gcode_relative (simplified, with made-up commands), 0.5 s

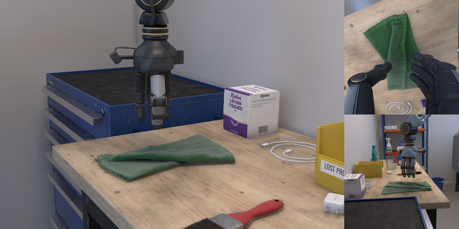R 850 -104 1010, -1 0 -100, -40 92 0, 48, tips 0 -37 176, 30 34 178, 0 34 178, -30 34 179. Camera 1153 -1095 1279, -25 94 -25, 97 26 0

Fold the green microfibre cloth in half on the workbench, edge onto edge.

G91 G1 X64.8 Y32.0 Z-6.5 A0.5 B0.2 C-19.6 S48.2
